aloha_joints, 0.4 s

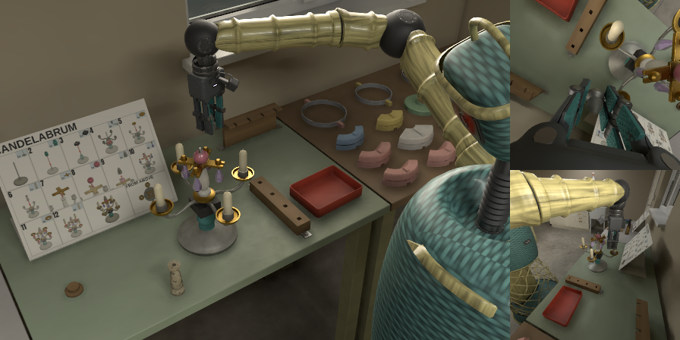R joints 111 29 80 87 -72 -92 -128, 804 -60 264, 0 -1 -100, -9 100 -1, 27. Torso joints 520. Camera -168 734 1062, 57 -56 -61, -71 -71 -1
[1.935, 0.503, 1.403, 1.521, -1.258, -1.608, -2.236, 0.24, 0.520]

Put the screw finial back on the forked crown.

[1.974, 0.430, 1.491, 1.583, -1.201, -1.667, -2.530, 0.19, 0.520]
